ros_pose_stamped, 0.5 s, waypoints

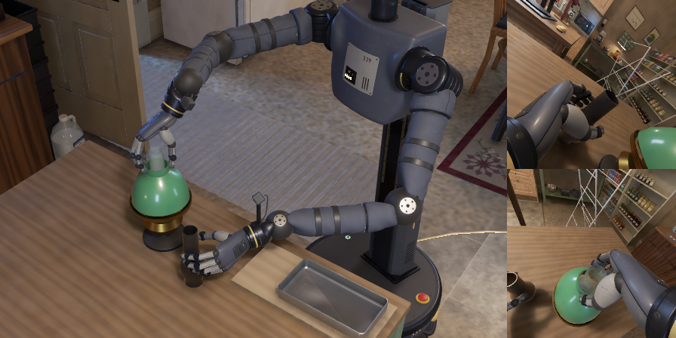R 732 -99 246, 11 29 -95, 93 -36 0, 52, tips 15 12 124, 21 80 125, 4 80 125, -12 73 122, -28 75 109. L 751 85 118, 61 -76 -23, -78 -63 0, 56, tips 15 -11 124, 21 -82 125, 4 -82 125, -12 -83 122, -28 -85 109. Camera 1307 1133 1288, -45 -64 -62, -82 58 0
right_pose: {position: {x: 0.7321, y: -0.0986, z: 0.2462}, orientation: {x: -0.815, y: -0.558, z: -0.128, w: 0.090}}
right_gripper: {position: 0.0522}
right_thumb: {thumb_x: 0.0152, thumb_y: 0.0124, thumb_z: 0.1244}
right_index: {index_x: 0.0211, index_y: 0.0795, index_z: 0.1253}
right_middle: {middle_x: 0.0039, middle_y: 0.0795, middle_z: 0.1249}
right_ring: {ring_x: -0.0123, ring_y: 0.0727, ring_z: 0.1217}
right_little: {little_x: -0.0276, little_y: 0.0745, little_z: 0.1092}
left_pose: {position: {x: 0.7513, y: 0.0854, z: 0.1182}, orientation: {x: 0.707, y: -0.338, z: 0.561, w: 0.267}}
left_gripper: {position: 0.0564}
left_thumb: {thumb_x: 0.0152, thumb_y: -0.0108, thumb_z: 0.1244}
left_index: {index_x: 0.0210, index_y: -0.0823, index_z: 0.1253}
left_middle: {middle_x: 0.0039, middle_y: -0.0821, middle_z: 0.1254}
left_ring: {ring_x: -0.0123, ring_y: -0.0825, ring_z: 0.1218}
left_little: {little_x: -0.0277, little_y: -0.0850, little_z: 0.1095}

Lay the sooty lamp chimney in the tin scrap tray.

right_pose: {position: {x: 0.7321, y: -0.0987, z: 0.2378}, orientation: {x: -0.815, y: -0.558, z: -0.128, w: 0.089}}
right_gripper: {position: 0.0373}
right_thumb: {thumb_x: 0.0170, thumb_y: 0.0415, thumb_z: 0.1182}
right_index: {index_x: 0.0203, index_y: 0.0620, index_z: 0.1223}
right_middle: {middle_x: 0.0044, middle_y: 0.0676, middle_z: 0.1219}
right_ring: {ring_x: -0.0123, ring_y: 0.0725, ring_z: 0.1216}
right_little: {little_x: -0.0276, little_y: 0.0743, little_z: 0.1092}
left_pose: {position: {x: 0.7508, y: 0.0855, z: 0.1184}, orientation: {x: 0.707, y: -0.338, z: 0.561, w: 0.267}}
left_gripper: {position: 0.0566}
left_thumb: {thumb_x: 0.0144, thumb_y: -0.0107, thumb_z: 0.1243}
left_index: {index_x: 0.0210, index_y: -0.0820, index_z: 0.1258}
left_middle: {middle_x: 0.0040, middle_y: -0.0820, middle_z: 0.1253}
left_ring: {ring_x: -0.0122, ring_y: -0.0827, ring_z: 0.1218}
left_little: {little_x: -0.0279, little_y: -0.0854, little_z: 0.1088}
